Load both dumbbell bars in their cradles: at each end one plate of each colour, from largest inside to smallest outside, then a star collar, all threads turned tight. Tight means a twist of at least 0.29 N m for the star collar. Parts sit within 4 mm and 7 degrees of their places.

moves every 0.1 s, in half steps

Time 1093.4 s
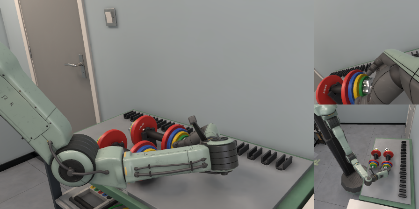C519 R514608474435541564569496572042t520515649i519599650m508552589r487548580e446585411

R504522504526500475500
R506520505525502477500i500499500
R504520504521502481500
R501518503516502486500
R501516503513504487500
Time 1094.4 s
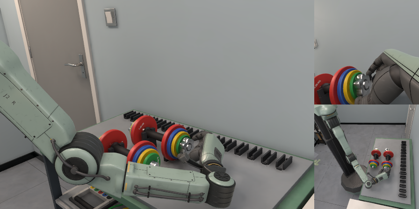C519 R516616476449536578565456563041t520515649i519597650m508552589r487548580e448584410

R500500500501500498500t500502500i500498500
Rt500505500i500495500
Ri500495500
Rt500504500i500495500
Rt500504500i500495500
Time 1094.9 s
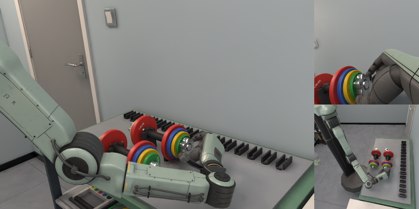C519 R516616476449536578564456562033t520520649i519591650m508552589r487548580e448584410

Rt500504500i500495500
R499500497496500504500t500504500i501500500
R497502496489500512500t500500499i500501500
R496502496482500518500t501514497i502484497m500500499r500500498
R496502496478500522500t502529493i504468492m500500496r500500496
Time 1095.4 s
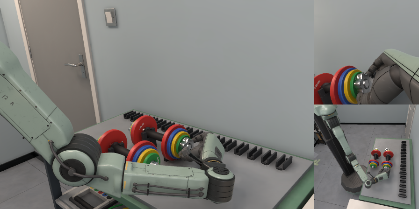C519 R516616475445538574568469566026t520527648i520592650m508552589r487548579e447585410

R496504498474500525500t504539488i507456486
R496504498473500527500t503535488i507455485m500500496r500500496
R498504499473498527500m500500496r500500497
R495500502473498527500t503535488m500500496r500500497
R495498502474496525500t504536487m500500496r500501497
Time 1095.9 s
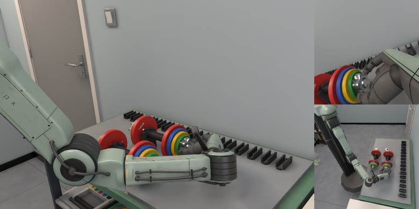C519 R516617475437541566573504568025t519528648i531590650m508552582r487549573e446585411

R495500502474494525500m500500496r500501497
R495500502473494527500t506537487m500500496r500501497
R496500503473494527500
R496500503474494525500t507537487m500501497r500501497
R496500503475496523500
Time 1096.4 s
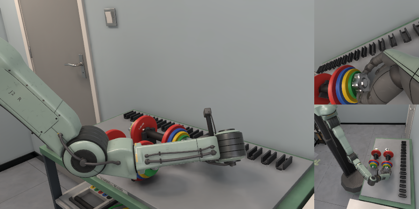C519 R516617475427539556568537563025t521527649i531590650m508553576r487550568e452582414

R496500503481496520500
R496500503487494513500t507538486r500501499
hold
R495500502t508538486
hold
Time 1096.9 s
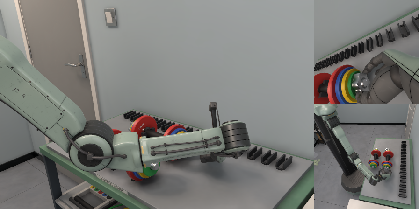C519 R516617475423538552564548560026t523527649i531589650m508554576r487551567e455579415

hold
R498496508t504520495i495474493
R503492513t499500500i500499500
Ri502501500
Rt501501500i502502500
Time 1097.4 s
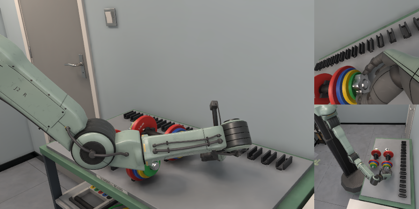C519 R517616476423538551563548561030t521523649i531590650m508554576r487551567e457578416

Rt502502500i501502500
Rt502501499i501502500
Rt502497500i501505501m500500501r500500501
Rt501492500i498511501m500499506r500498506
R499498502506500496500t499489500i493514500m500500507r500497508
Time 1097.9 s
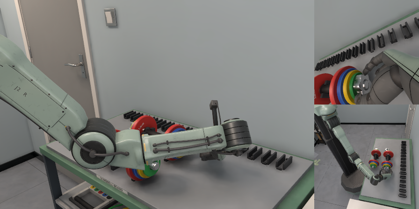C519 R517616476423537551563547562039t522518649i530599651m508553579r487550571e457578416

R498498499513500488500t498493500i491508499m500500507r500497508
R499500497518500482500t498498500i494502499m500500507r500499506
R499500497522500478500i495498499m500499506r500500504
R497500496526500475500i497497500r500500503
R497500496529502474500i497497500m500500502r500500502
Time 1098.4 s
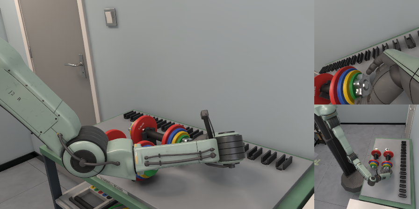C519 R517616476430541559570520569045t520514649i520602650m508552588r487548579e452582413

R496500498528502476500i499497500
R496500498526500475500i499497500
R497502496526500475500
R499502497526500475500i500498500
R498500499526500475500
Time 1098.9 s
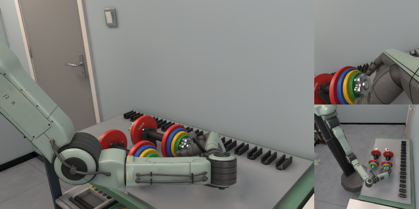C519 R517616476441541569570485569043t520514649i519598650m508552589r487548580e447585411

R496500498526500475500
R497502496528500476500
R497502496528500476500
R498502499526500475500
R498502499522500478500
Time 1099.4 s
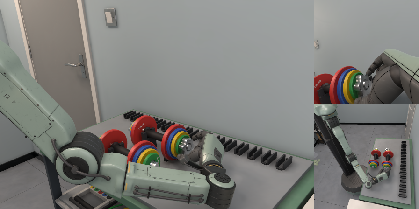C519 R516616476449535578564454562043t520514649i519598650m508552589r487548580e449584410

R498500499518500482500
R498500499513500488500
R498500499505500494500
R500500500501500498500
hold
hold
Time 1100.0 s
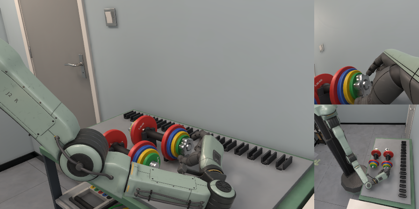C519 R516616476453532582559442557043t520514649i519598650m508552589r487548580e451582410

Rt500502500i500498500
Rt500505500i500495500
hold
Rt499505500i500495500
Rt499504500i500495500
Rt500504500i500495500
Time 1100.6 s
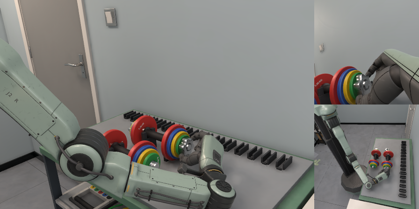C519 R516616476453532582559443557033t519520649i519591650m508552589r487548580e451582410

Rt500504500i500499500
Rt500504500
Rt500504500
Rt501513498i502484498m500500499r500500498
Rt502528493i504469492m500500496r500500496
Rt504540487i507458486
Rm500500496r500500496
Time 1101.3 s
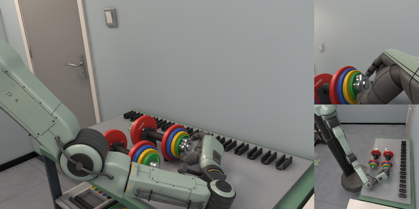C519 R516617476453532582559443557026t519525649i525588650m508553585r487548576e451582410

Rt504541486i505458485m500500496r500500497
Rt505541486m500500496r500500497
Rm500500496r500501497
hold
R498502499495498506500t508541486m500500496r500501497
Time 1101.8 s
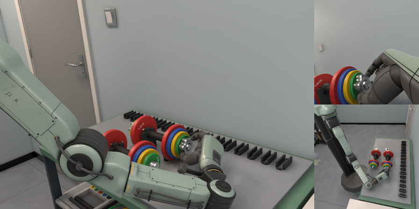C519 R516616476452532582559443557026t518525649i522588650m508553580r487549571e451582410

R497502496487498512500
R496502496480500517500m500501497r500501497
R496504496475500523500
R496504496473500527500
R496504496473500527500t504538487m500501499r500502499
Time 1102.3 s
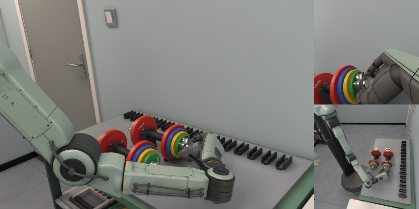C519 R516617475446538575567465566026t521527648i521590650m508554576r487550568e447585410

R497504496473500527500
R496504498472500529500
R498504499472500529500
R498504499470500528500
R498504499471500526500
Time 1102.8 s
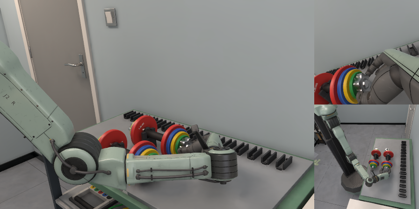C519 R516616475435541564572504569026t521527648i522590650m508554576r487552567e447585411

R498506499471500526500
R498506499470498528500
R498506499470498529500
R499508497472498529500
R497508496473498527500
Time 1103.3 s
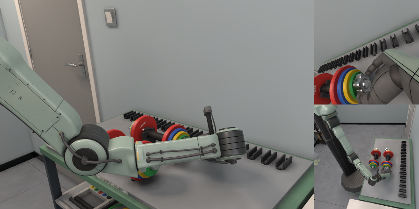C519 R516616476427539556568534565026t520527648i523590650m508554576r487552567e453581414

R496508496476498521500
R496506496483498516500
hold
Rt506538487
hold
hold
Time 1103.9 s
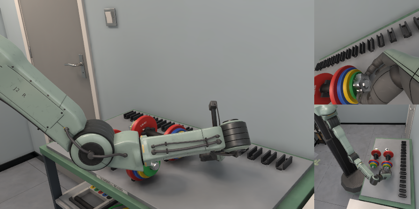C519 R516616476423537551564547561026t521527648i523590650m508554576r487552567e456579415

R499502502t503520495i501477495
R502500505t499500500i500499500
R502500505i500501500
Rt501501500
Rt501501500i500502500
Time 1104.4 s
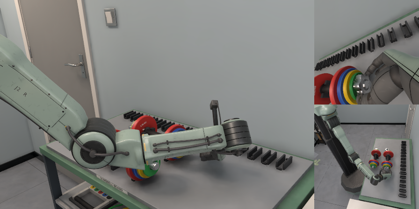C519 R516616476422537551563549561031t519523649i523591651m508554576r487552567e457578416

hold
Rt502498499i500505500m500500501r500500501
Rt502491500i499508500m500499506r500498505
R500498500504500496500t502489500i498508500m500499507r500499506
R501498498513500488500t500492500i498504499m500500507r500499506
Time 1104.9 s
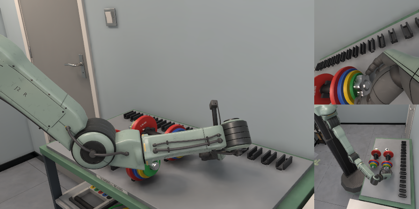C519 R517616476423538551564546562044t521513649i521600651m508553582r487551573e457578416

R499500497518500482500t499498500i498501499m500500507r500499506
R497500496523502476500t499501500i499499500m500499506r500498505
R497500496526502475500t499502500i499498500m500499505r500498504
R497500496528500476500
R499500497529500474500
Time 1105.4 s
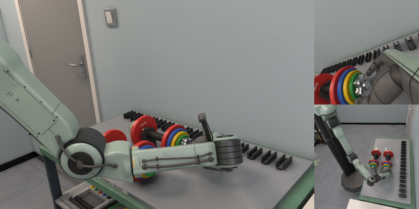C519 R517616476432541561571515569043t519514649i520598650m508552589r487548579e450582413

R499500497527500473500r500500501
R497500496526500475500
R497500496526500475500
R497502496526500475500
R499502497529500474500
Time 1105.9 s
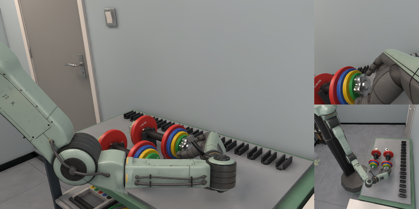C519 R517616476442540571570479568042t519514649i520598650m508553589r487548580e447585411

R499502497529500474500
R497502496526500475500
R496502498525500477500
R498500499525500477500
R500500500518500482500
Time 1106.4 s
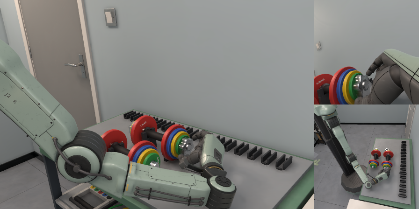C519 R517616475451533581561447559042t519514649i520598650m508553589r487548580e450583410

R498502499513500488500
R498500499
R500500500501500498500
R500500500
hold
Rt500502500i500498500
Rt500505500i500495500
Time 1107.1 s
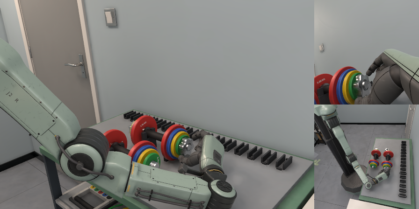C519 R517616475453532582559443557042t519514649i520598650m508553589r487548580e452582410

Rt500505500i500495500
Rt500505500i500495500
Rt500504500i500495500
Rt500504500i500495500
Rt500503500i500495500
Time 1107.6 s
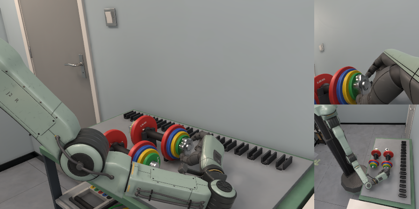C519 R517616475452532582559443557030t519522649i519590650m508553589r487548580e452582410

Rt500503500i500501500
Rt501506499i501493499
Rt502522496i503477495m500500497r500500497
Rt503536490i505463489m500499496r500500496
Rt503539488i506460487
Rt504541487i507459486m500500496r500500496
Rm500500496
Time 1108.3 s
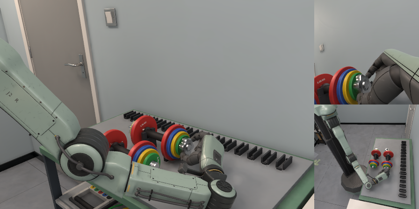C519 R516616475452532582559442557026t519524648i519588650m508552584r487548574e452582410

Rm500500496r500500497
R498502499m500500496r500501497
R497502496
R496504496m500500496r500501497
R494506495
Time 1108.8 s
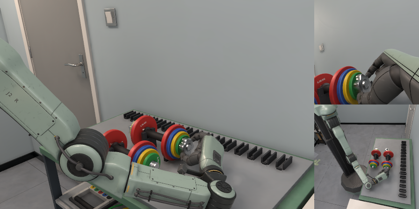C519 R516616475453532582559442556026t519526648i520589650m508552578r487549570e452582410

R492508494495498506500m500501497r500501497
R492508494487498512500
R494508495484500514500
R494508495484500514500t505536488i506456485m500501499r500502499
R496508496483498516500
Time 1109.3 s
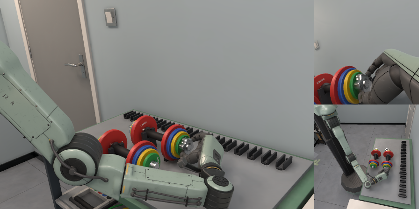C519 R516616475450535579565454561025t517528648i521592650m508554576r487551567e448584410

R497508496483496516500
R496508496483496516500
R496508496480498517500t508535488
R496510496480498517500
R495508497480496517500
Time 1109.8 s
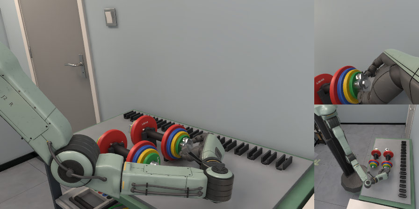C519 R516617475445538575570471566025t519528648i521592650m508554575r487552567e446585410

R495508497481496515500
R495508497483498516500
R495508497483498516500
R495508497483498516500
hold
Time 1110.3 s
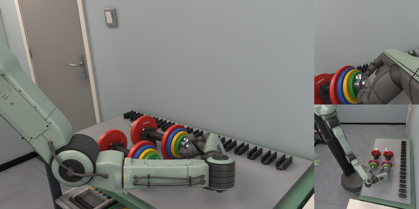C519 R516616475441540570572488568025t519528648i522592650m508554575r487552567e446585410

hold
Rt508535488
hold
Rt506527492i503465490
Rt502509498i500488498
Rt499500500i499500500
R495508497t499499500i499500500
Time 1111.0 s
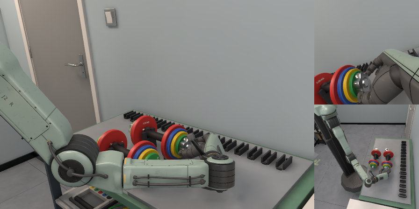C519 R516617475440540569572489569027t519529648i522595650m508554575r487552567e446585410

Rt500498500i500498500
R498504499496498503500t500498500i500497500
Rt500496500i500499500
Rt500492500i499503500m500499504r500498503
Rt501487500i498507499m500499507r500497507
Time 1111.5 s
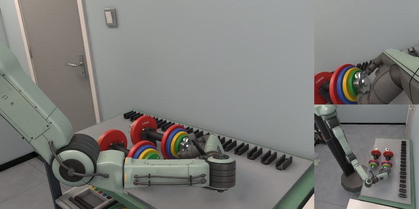C519 R516617474439540568571491569036t519522648i522600651m508553577r487551569e446585411

Ri497507499m500501508r500497508
Rm500500507r500498508
Ri499500500m499500506r500499506
R503496499i500497500m499499505
R517486493i500496500
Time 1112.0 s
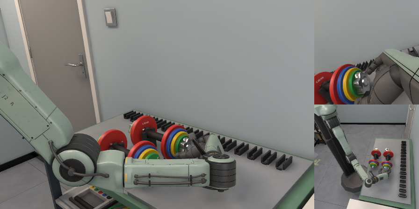C519 R516617474439540568571491570046t520513648i519603650m508553588r487548579e446585411

R531470487i500496500m500500502
R539444477i500497500
R535424471
R521434481
R505462494i500499500
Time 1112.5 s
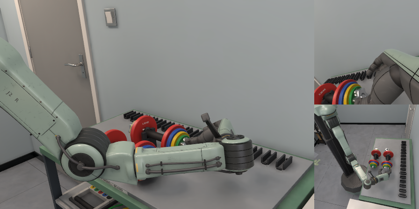C519 R524602469439541568571491569044t520513648i519600650m508553589r487548579e453581408

R499500502
R499528502
R500526500
hold
hold
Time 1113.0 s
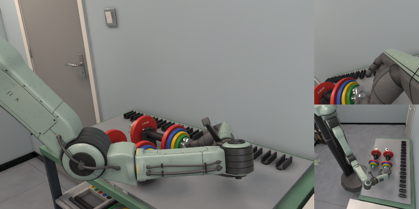C519 R524605469439540568571491570044t520513648i519599650m508553589r487548579e454580408

hold
hold
R499492502e500490500
R500476500e500476500
R500462500e500464500
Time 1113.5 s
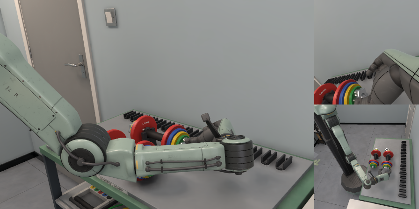C519 R524602469439540568571491570044t520513648i519599650m508553589r487548579e454578408

R500452500e500460500
R500450500e500460500
R500456500e500460500
R498460499e500460500
R498460499e500460500
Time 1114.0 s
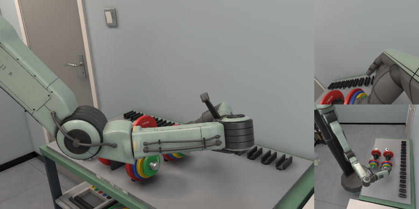C519 R524589469439541568571491570044t520513648i519599650m508553589r487548579e453567408

R500460500e500460500
R500462500e502460501
R500466500e502460501
R500478500e502462501
R500490500
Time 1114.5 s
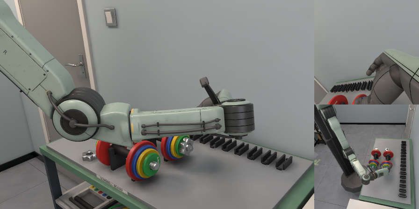C519 R524580469439540568571491570044t520513648i519599650m508553589r487548579e454556408

hold
hold
hold
R496500503
R481498515496506498500
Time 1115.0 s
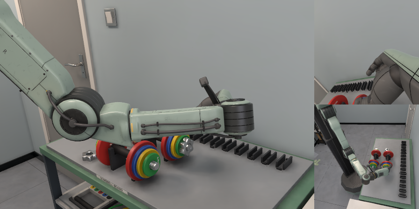C519 R523580469439541568572491569044t520513648i519599650m508553589r487548579e453556408

R466494528492512498500
R452492537489514499500
R448492541490516497500
R447494543490516497500
R444494545487518498500
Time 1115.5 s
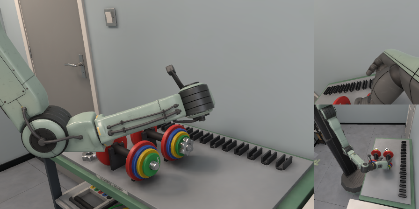C519 R510579480451550571581496558044t520513648i519599650m508553589r487548579e433567412

R436492551487520498500
R429492556486522497500
R422492561484524496500
R419498562484524496500
R426506559484524496500
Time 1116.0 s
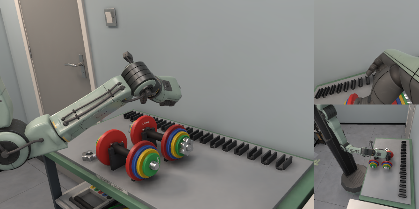C519 R490579496469563572592501539044t520513648i519599650m508553589r487548579e407573413

R435512554486522497500
R440520548488520496500
R444526545488520496500
R446530545486520497500
R447532543486518497500
